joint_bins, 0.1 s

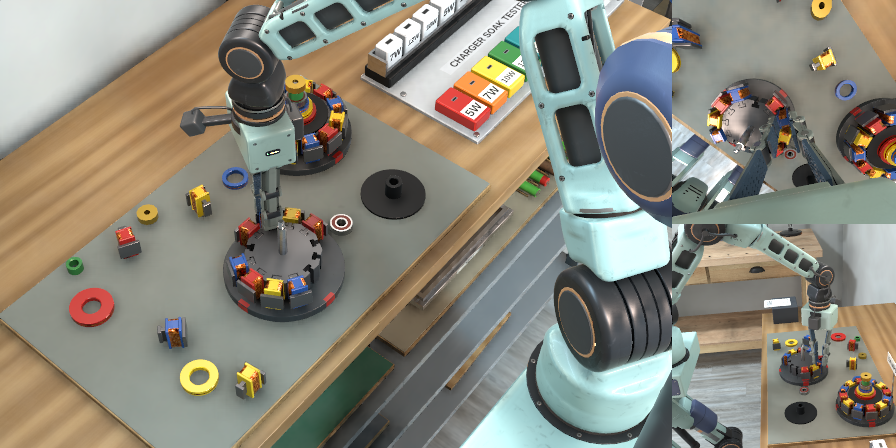R joints 31 37 42 104 -30 52 -35, 512 12 80, -1 1 -100, 87 -49 -2, 19. Torso joints 306. Base. Camera -116 623 1106, 41 -49 -77, -77 -64 0

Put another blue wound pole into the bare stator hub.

128 128 128 128 128 128 128 56 128 128 128 128
